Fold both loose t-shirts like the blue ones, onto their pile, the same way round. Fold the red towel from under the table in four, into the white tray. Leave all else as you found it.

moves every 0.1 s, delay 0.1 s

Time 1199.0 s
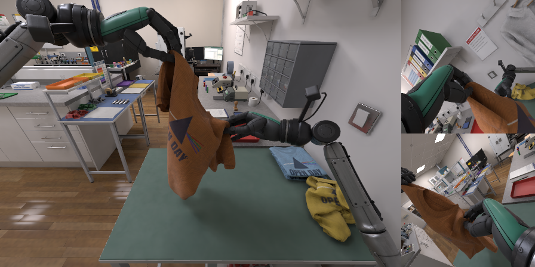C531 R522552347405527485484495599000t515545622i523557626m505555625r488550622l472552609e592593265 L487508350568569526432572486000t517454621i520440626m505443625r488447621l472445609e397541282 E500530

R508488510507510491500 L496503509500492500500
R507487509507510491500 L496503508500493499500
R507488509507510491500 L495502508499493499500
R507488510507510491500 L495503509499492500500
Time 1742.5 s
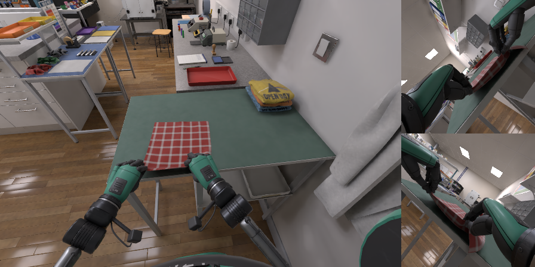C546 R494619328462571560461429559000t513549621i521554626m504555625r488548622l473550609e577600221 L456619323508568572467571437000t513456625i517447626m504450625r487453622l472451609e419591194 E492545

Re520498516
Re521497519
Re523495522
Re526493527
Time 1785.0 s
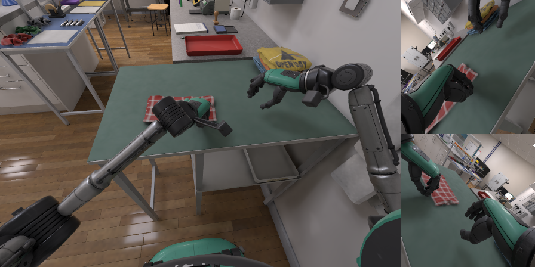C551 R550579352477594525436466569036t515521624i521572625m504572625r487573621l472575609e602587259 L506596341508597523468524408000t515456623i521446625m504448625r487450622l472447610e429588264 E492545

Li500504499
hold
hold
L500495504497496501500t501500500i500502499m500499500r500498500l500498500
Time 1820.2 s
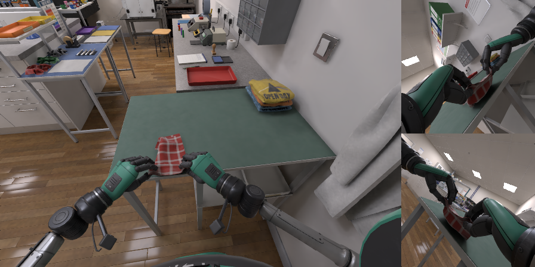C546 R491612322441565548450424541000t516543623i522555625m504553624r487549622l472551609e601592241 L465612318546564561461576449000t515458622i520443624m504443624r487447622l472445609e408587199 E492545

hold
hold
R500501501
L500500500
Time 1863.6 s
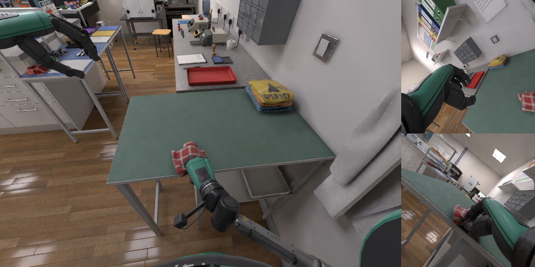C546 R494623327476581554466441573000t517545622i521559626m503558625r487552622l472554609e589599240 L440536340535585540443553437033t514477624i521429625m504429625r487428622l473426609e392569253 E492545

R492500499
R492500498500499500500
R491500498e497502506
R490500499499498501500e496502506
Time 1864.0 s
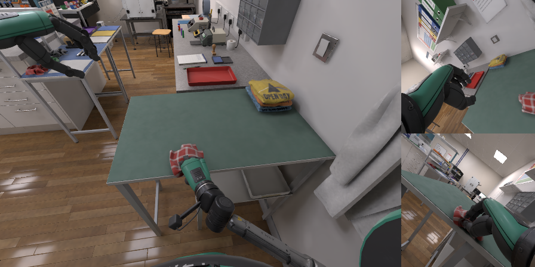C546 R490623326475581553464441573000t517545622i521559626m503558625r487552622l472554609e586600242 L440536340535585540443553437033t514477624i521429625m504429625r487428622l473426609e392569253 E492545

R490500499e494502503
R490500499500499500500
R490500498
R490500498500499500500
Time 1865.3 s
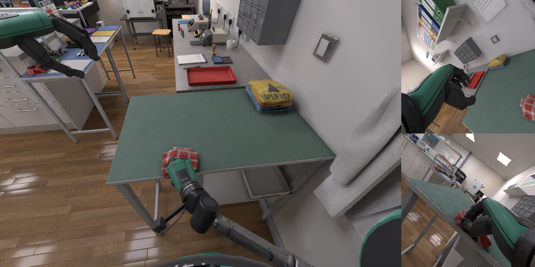C546 R480623325473581552462441571000t517545622i521560626m503558625r487552622l472554609e579603244 L440536340535585540443553437033t514477624i521429625m504429625r487428622l473426609e392569253 E492545

R506502494503503501500
R507502493503503501500
R507502492503503502500
R508502492503504502500
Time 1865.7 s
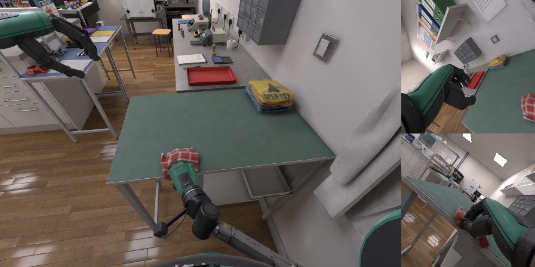C546 R482624323473579555465439571000t517545622i521560626m503558625r487552622l472554609e580602239 L440536340535585540443553437033t514477624i521429625m504429625r487428622l473426609e392569253 E492545

R507502493503504501500
R507502494504504501500
R507502494503503501500
R504501496502502501500
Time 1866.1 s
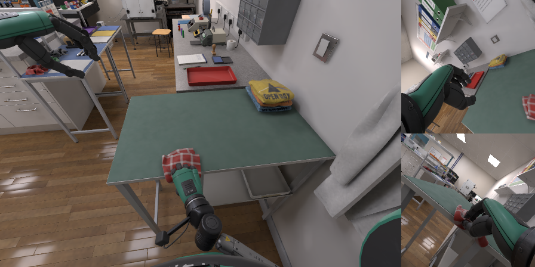C546 R485624320475576560470434569000t517545622i521560626m503558625r487552622l472554609e580602233 L440536340535585540443553437033t514477624i521429625m504429625r487428622l473426609e392569253 E492545

hold
R500500500500500500500
hold
hold
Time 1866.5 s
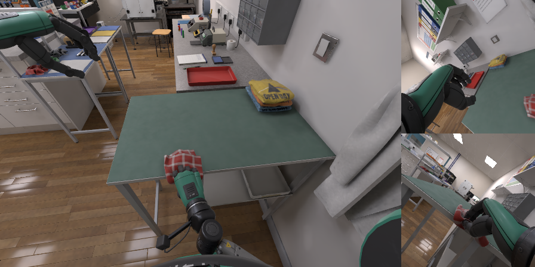C546 R486625319475574562472433569000t517545622i521560626m503558625r487552622l472554609e581602231 L440536340535585540443553437033t514477624i521429625m504429625r487428622l473426609e392569253 E492545

R500500498t501519491
R501500496t500513494i499487495m501494497r500502500l500501500
R502499494t499496500i500498498m501502499r501507499l500508500
R503498493t498490502i500499499m501501499r501507499l501506500
R504497494t498483503i500506500m500507500r500510500l500510500
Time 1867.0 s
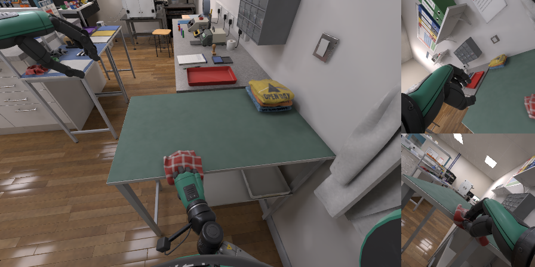C546 R487625317475574562472433569000t517544622i521559626m504559625r487555622l472557609e581601230 L440536340535585540443553437033t514477624i521429625m504429625r487428622l473426609e392569253 E492545

R505497496t499477502i500514500m500512500r500512500l499512500
R508498496502502501500t500480501i500517500m500513500r500515500l500512500
R511499494505504502500t500489500i500511500m500511500r500513500l501511500
R512499494506505502500l501508500
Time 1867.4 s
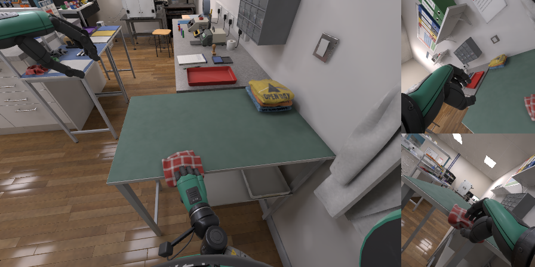C546 R489624315475574563473432568034t515521624i521571625m504570625r488569621l472571610e584600228 L440536340535585540443553437033t514477624i521429625m504429625r487428622l473426609e392569253 E492545

R512499494506505502500
R512499494506504502500
R512500494506504502500
R514501497506505502500
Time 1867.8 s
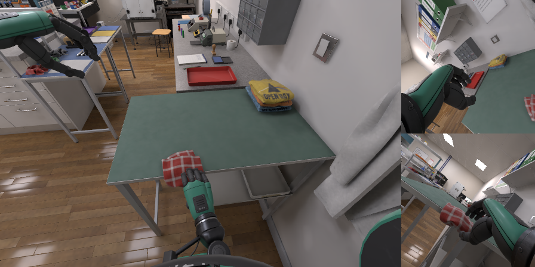C546 R494623313478567571480425563044t515517624i521576625m504576625r487577621l473578610e587598225 L440536340535585540443553437033t514477624i521429625m504429625r487428622l473426609e392569253 E492545

R516503499506505501500
R518504499506504501500
R518504500506504501500
R518504500506505501500
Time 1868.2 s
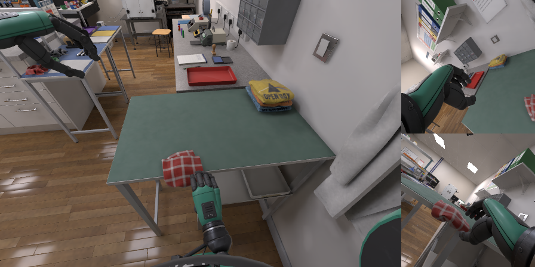C546 R502624312481559578486419557044t515517624i521576625m504576625r487577621l473578610e590597225 L440536340535585540443553437033t514477624i521429625m504429625r487428622l473426609e392569253 E492545

R517504500505505501500
R511503500503503501500
hold
hold
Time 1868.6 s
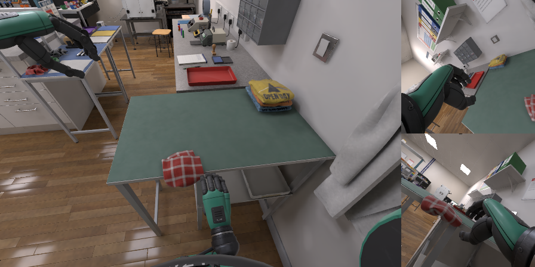C546 R508625312485553583491415552044t515517624i521576625m504576625r487577621l473578610e593595225 L440536340535585540443553437033t514477624i521429625m504429625r487428622l473426609e392569253 E492545

hold
L506515500498497501500t501504500i500497500m500497500r500497500l500497500
L513530500496494503500
L515536499495493504500
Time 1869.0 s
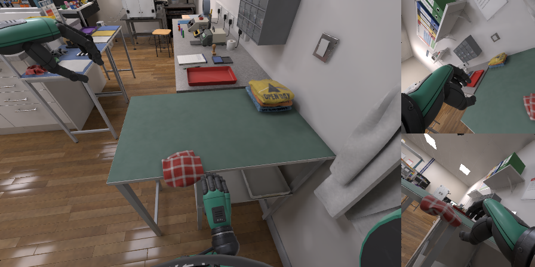C546 R509625312485553584491415552044t515517624i521576625m504576625r487577621l473578610e593595225 L442541340533586539444551434036t515479624i521427625m504428625r487427622l473425609e392570252 E492545

L515536499494493504500t500501500
L515535500494493503500
L515535500495494503500
L515535500495494504500
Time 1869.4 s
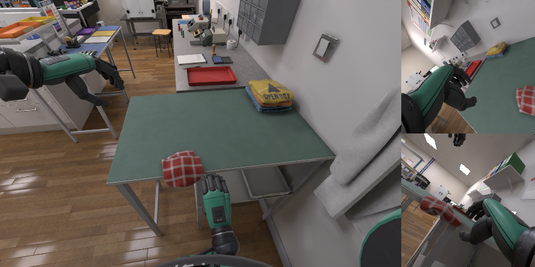C546 R508625313485553584491415552044t515517624i521576625m504576625r487577621l473578610e592595225 L448557340524591534449542425040t515481624i521426625m504426625r487425622l473423609e393574247 E492545

L515535500495493504500
L515535500495493504500
L515535500495493504500
L514533499494492503500
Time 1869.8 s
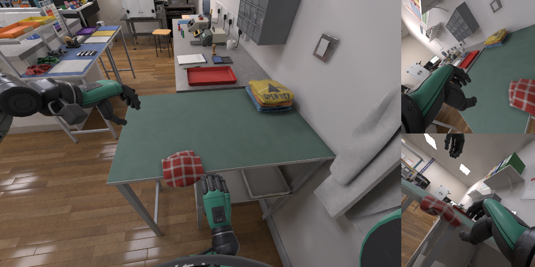C546 R508625313485553584491415552044t515517624i521576625m504576625r487577621l473578610e592595225 L454573340515594529455533417040t515481624i521426625m504426625r487425622l473423609e395578246 E492545

L513531499493491503500
L512530499492491503500
L512529499492491502500
L513529498492491502500
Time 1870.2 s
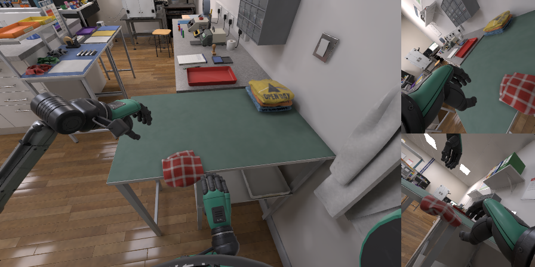C546 R508625312485553584491415552044t515517624i521576625m504576625r487577621l473578610e592595225 L459587339508598520466521409040t515481624i521426625m504426625r487425622l473423609e400582247 E492545

L513529498492491503500
L513530499492491503500
L513530499492491502500
L512530498492491502500
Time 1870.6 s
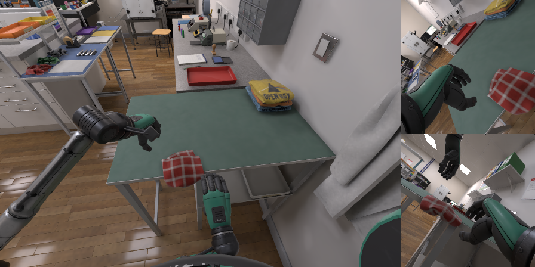C546 R508625312485553584491415552044t515517624i521576625m504576625r487577621l473578610e592595225 L465600338503600508478509403040t515481624i521426625m504426625r487425622l473423609e407587250 E492545

L511528498493492503500
L507517499496495502500
hold
hold
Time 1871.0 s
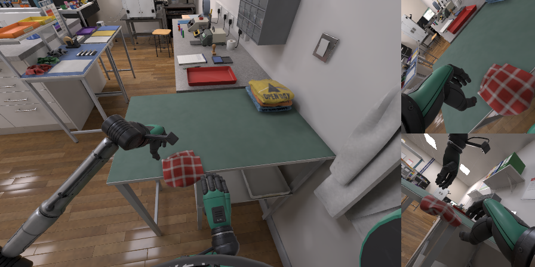C546 R508625312485553584491415552044t515517624i521576625m504576625r487577621l473578610e592595225 L468610337500600500488500401040t515481624i521426625m504426625r487425622l473423609e413590252 E492545

hold
hold
L504508499500496500500r500501500l500501500
L507516498500491500500t500495500i500502500m500501500
L508519498500488500500t500499500i500501500
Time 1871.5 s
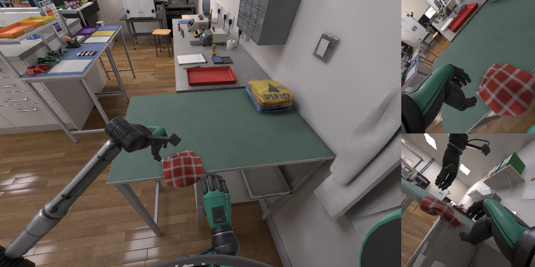C546 R508625312485553584491415552044t515517624i521576625m504576625r487577621l473578610e593595225 L470612337500600500492500400040t515481624i521426625m504426625r487426622l473424609e414591252 E492545

L508518498500489500500t500496500i500502500
L505514498500494500500t500501500i500499500
L502511499500498500500
L500509500i500499500
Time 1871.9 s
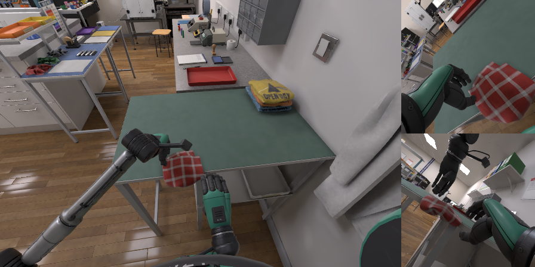C546 R508625313485553584491415552044t515517624i521576625m504576625r487577621l473578610e592595225 L472619336500600500505500400036t515478624i521427625m504427625r487426622l473424609e418594250 E492545

L500508500t500501500
L500508500
L500509500
L500507500
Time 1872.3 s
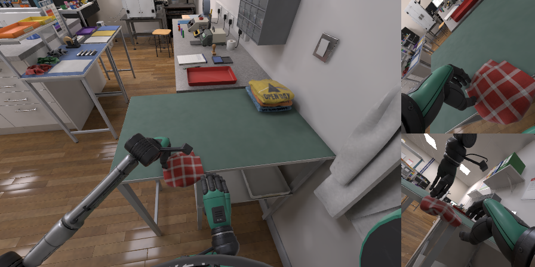C546 R508625312485553584491415552044t515517624i521576625m504576625r487577621l473578610e592595225 L472624336500600500505500400038t515479624i521426625m504427625r487426622l473424609e419595248 E492545

L500505500
L500504500
L500504500
L500503500
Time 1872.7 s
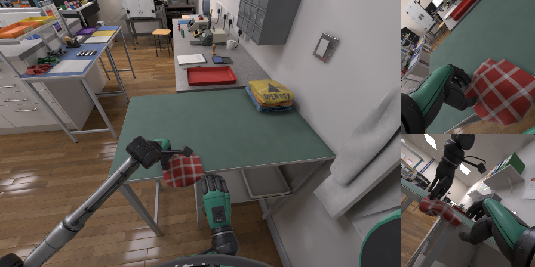C546 R508625312485553584491415552044t515517624i521576625m504576625r487577621l473578610e592595225 L472625336500600500505500400038t515479624i521426625m504427625r487426622l473424609e419595248 E492545

hold
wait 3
L500502499t500499500i500501500m500501500r500502500
L500502498t500496500i500502500r500505500l500505500
L500502497t501487498i500506499m500503500
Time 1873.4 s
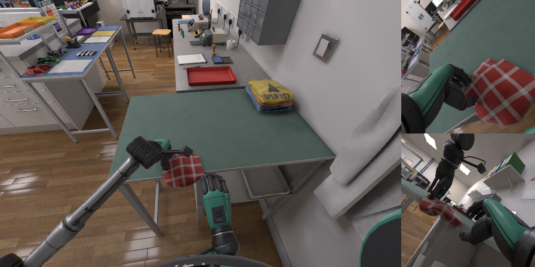C546 R508625313485553584491415552044t515517624i521576625m504576625r487577621l473578610e592595225 L472626336500600500505500400037t515479624i521426625m504427625r487427622l473424609e419595248 E492545

L500502497t502478495i500511498m500506499r500504500l500505500
L500502498t503473492i500514497m501508498r500503500l500503500
L500501499t502478492i500512497m501508498r500504500l500504500
L500500498t501489496i499509498m500506499r500505500l500505500
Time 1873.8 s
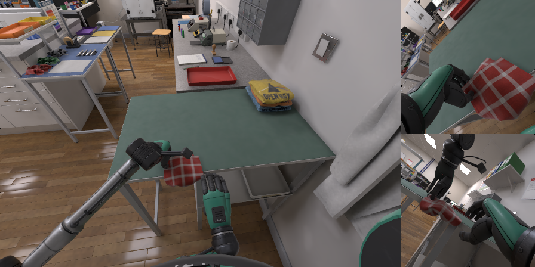C546 R508625313485553584491415552044t515517624i521576625m504576625r487577621l473578610e592595225 L472626335500600500505500400010t516460620i521437624m504433624r487432622l473430609e419595247 E492545

Lt500497500i499505499r500505500l500505500
L500500497t500498500m500504500r500504500l500505500
Lt500498500i500506499r500504500l500504500
L500501497m500504500l500503500
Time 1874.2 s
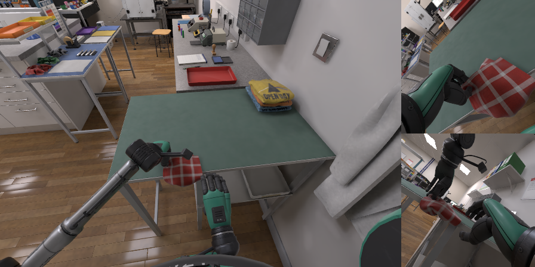C546 R508625313485553584491415552044t515517624i521576625m504576625r487577621l473578610e592595225 L472626334500600500505500400000t517453619i520440623m504438624r487438622l473437609e418595246 E492545

L500501497t500496499i500507498m500504499r500503500l500502500
L500501497t500495499i500507498m500504499l500502500
L500501497t501492497i500509497m500505498r500502500l500502500
L500501497t501490496i500511497m500505498r500502500
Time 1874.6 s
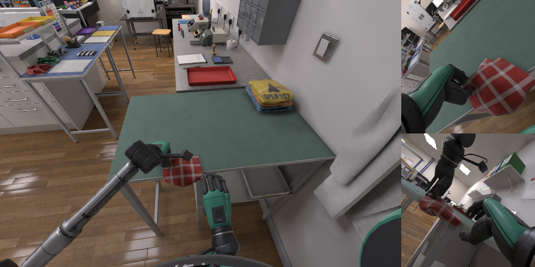C546 R508625312485553584491415552044t515517624i521576625m504576625r487577621l473578610e592595225 L472626333500600500505500400000t517453619i521440624m504440624r487442622l473440609e418595246 E492545

L500501497t501489495m500505498l500502500
L500501497t501488495i499513496m501505499r500502500
L500501497t501487494i499514495l500502500
L500502496m500505499r500502500
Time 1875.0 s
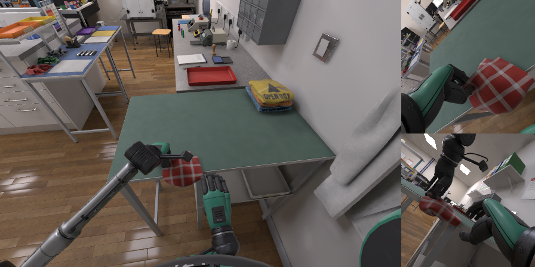C546 R508625312485553584491415552044t515517624i521576625m504576625r487577621l473578610e592595225 L472626333500600501505501400000t517452620i521440625m504443623r487443622l473442609e418596245 E492545

Lt501486494i499515495m500506498r500502500l500502500
hold
L500502498t501486493
Lt501485493i499516494m500506498r500502500l500502500
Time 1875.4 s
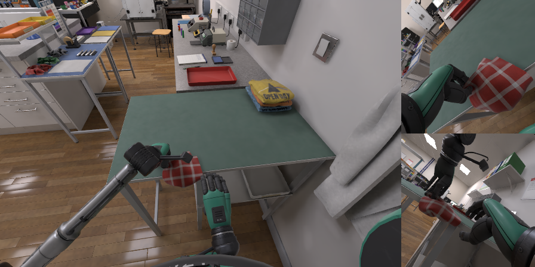C546 R508625313485553584491415552044t515517624i521576625m504576625r487577621l473578610e592595225 L472626332500600501505501400000t517452620i521440625m504444624r487446622l473444609e418596245 E492545

Li499517494
hold
hold
Lt502484492m501506497r500501500
Ll500501500
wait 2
L500496502500500500500
L500490505501501500500
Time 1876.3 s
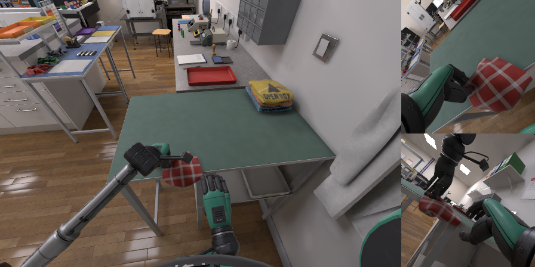C546 R508625312485553584491415552044t515517624i521576625m504576625r487577621l473578610e592595225 L472625332500600501505501400000t517452621i520440626m504444624r487448622l473447609e418596245 E492545

L500486507502501500500i500517494
L500485507503501500500
L500483509504502500500m500506498
L499482512505503500500
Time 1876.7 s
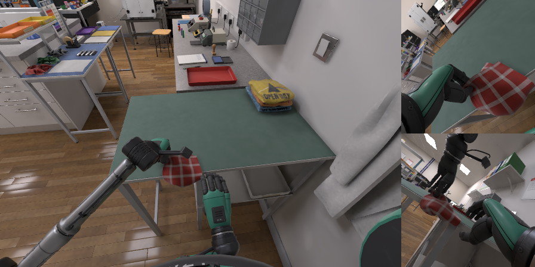C546 R508625312485553584491415552044t515517624i521576625m504576625r487577621l473578610e592595225 L472621334500600503503503400000t517452621i522441626m504445624r487448622l473447609e418595247 E492545

L498483513506504500500i498517494
L499483513506504500500m501505497r500501500l500501500
L499483513506503500500t501483491i498517493m501505497
L499483512506503500500t501482491m501506497
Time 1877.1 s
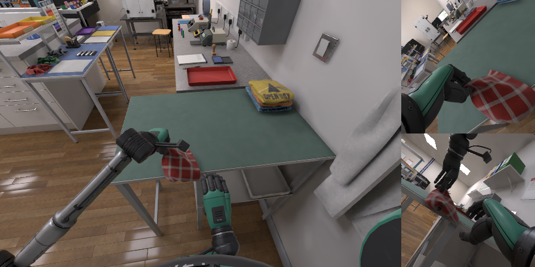C546 R508625312485553584491415552044t515517624i521576625m504576625r487577621l473578610e592595225 L472613340500599511498511401000t517453621i522442626m504447624r487449622l473447609e417593250 E492545

L499483512506504499500
L499483513507504499500
L498483513506503500500
L499483512506503500500
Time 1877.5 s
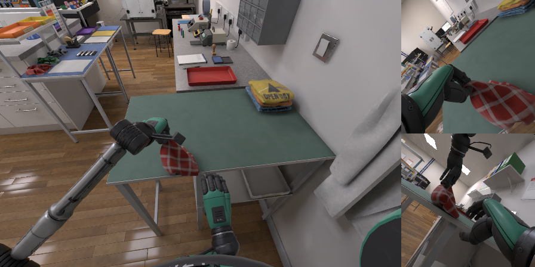C546 R508625312485553584491415552044t515517624i521576625m504576625r487577621l473578610e592595225 L471604347502598522492522403000t517452621i522442626m504447624r487449622l473448609e415591253 E492545

L500482511506504499500
L499482509506503499500
L499481509506503499500
L499481509506503499500
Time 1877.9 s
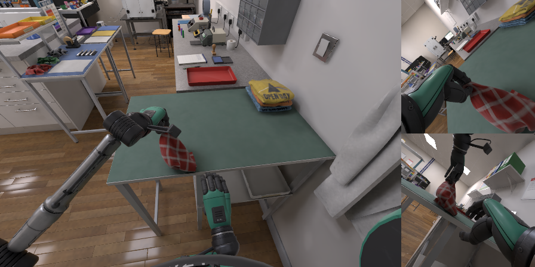C546 R508625312485553584491415552044t515517624i521576625m504576625r487577621l473578610e592595225 L471598351503596529488529405000t517452621i522442626m504447624r487449622l473448609e414590254 E492545

L500481508506503499500
L500482508506503499500e495494505
L500481509506503499500
L499481509505503499500
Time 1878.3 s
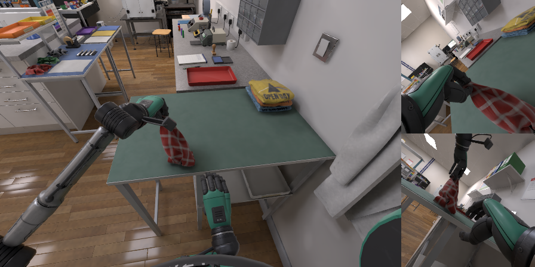C546 R508625312485553584491415552044t515517624i521576625m504576625r487577621l473578610e592595225 L471589355506593537484538409000t517453621i522442626m504447624r487449622l473448609e413588256 E492545

L499481509505503498500
L500482508506503498500
L500482508506503499500
L500481508506503499500
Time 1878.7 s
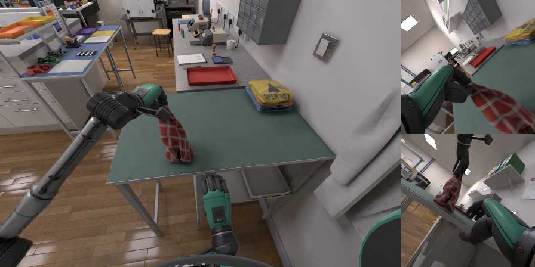C546 R508625312485553584491415552044t515517624i521576625m504576625r487577621l473578610e592595225 L471580360511588545480547414000t517453621i522442626m504447624r487449622l473448609e411585259 E492545

L500480506504502499500
L501480504503502499500
L502480502
L502480502502501500500
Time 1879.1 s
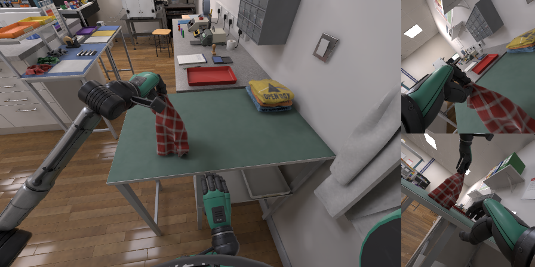C546 R508625312485553584491415552044t515517624i521576625m504576625r487577621l473578610e592595225 L471572362513586550478551417000t517453621i522442626m504447624r487449622l473448609e411584261 E492545

L502479502503502499500
L502479502
L502479502502501499500
L502480502503501500500
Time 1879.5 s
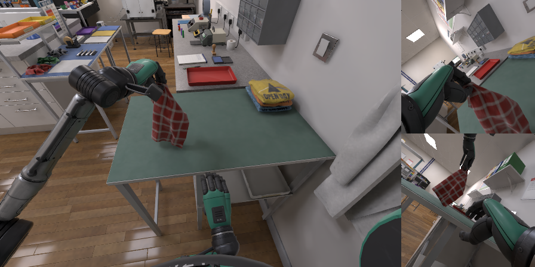C546 R508625312485553584491415552044t515517624i521576625m504576625r487577621l473578610e592595225 L472563363515584552477554419000t517453621i522442626m504447624r487449622l473448609e412581265 E492545

L502480502503502500500
L501481502502502499500
L500488502
hold
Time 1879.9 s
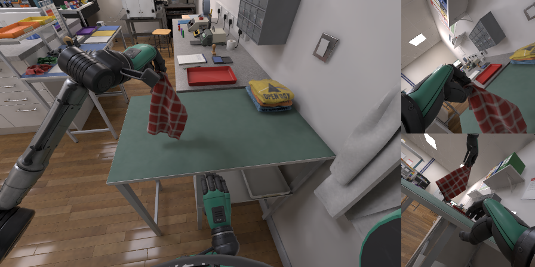C546 R508625312485553584491415552044t515517624i521576625m504576625r487577621l473578610e592595225 L473554365516582555476557422000t517453621i522442626m504447624r487449622l473448609e412578268 E492545

L500499500
hold
hold
hold
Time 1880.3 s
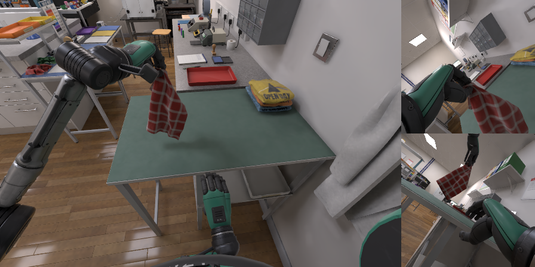C546 R508625312485553584491415552044t515517624i521576625m504576625r487577621l473578610e592595225 L473553365517582555476557422000t517453621i522442626m504447624r487449622l473448609e412578269 E492545

hold
hold
hold
hold
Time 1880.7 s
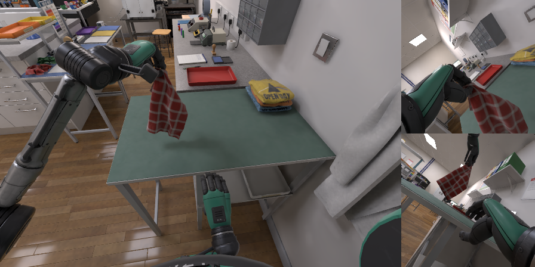C546 R508625312485553584491415552044t515517624i521576625m504576625r487577621l473578610e592595225 L473553365517582555476557422000t517453621i522442626m504447624r487449622l473448609e412578269 E492545

hold
hold
hold
hold
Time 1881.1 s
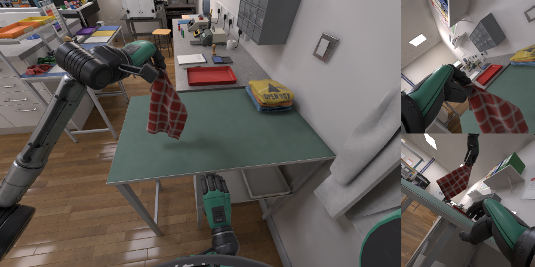C546 R508625312485553584491415552044t515517624i521576625m504576625r487577621l473578610e592595225 L473553365517582555476557422000t517453621i522442626m504447624r487449622l473448609e412578269 E492545

hold
hold
hold
hold
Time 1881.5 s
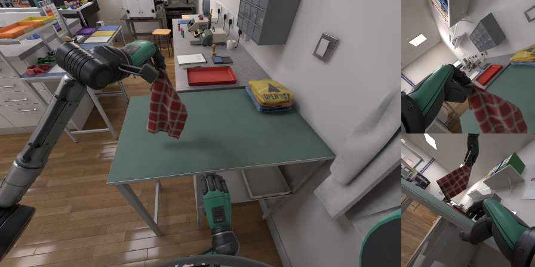C546 R508625312485553584491415552044t515517624i521576625m504576625r487577621l473578610e592595225 L473553365517582555476557422000t517453621i522442626m504447624r487449622l473448609e412578269 E492545

R501492509497499499500
R501484518494498499500
R501480521493498499500
R501480521493498498500t500497500i500503500m500503500r500502500l500503500
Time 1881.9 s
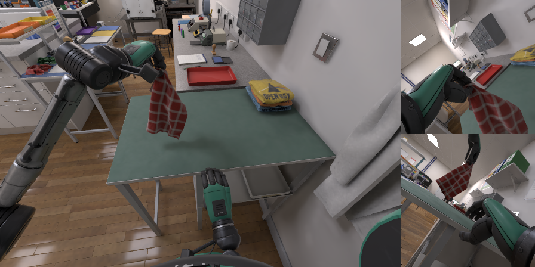C546 R509621317484558580489419557044t515517624i521576625m504576625r487577621l473578610e593595226 L473553365517582555476557422000t517453621i522442626m504447624r487449622l473448609e412578269 E492545

R500481522491497498500r500503500
R499483522490497498500
R499484522489497497500
R499484522488497497500
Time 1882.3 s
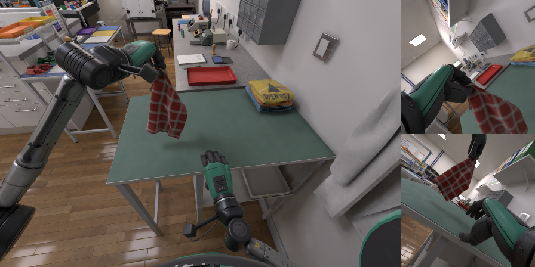C546 R509614327484569570484428567049t515515624i521579625m504579625r487580621l473581610e592597230 L473553365517582555476557422000t517453621i522442626m504447624r487449622l473448609e412578269 E492545

R498484522488497497500
R498486521489497497500
R499491512493498498500
hold
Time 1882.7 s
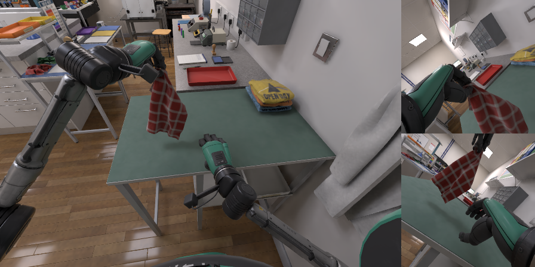C546 R508608335484580558478440577049t515515624i521579625m504579625r487580621l473581610e592597242 L473553365517582555476557422000t517453621i522442626m504447624r487449622l473448609e412578269 E492545

hold
hold
hold
Re497502497
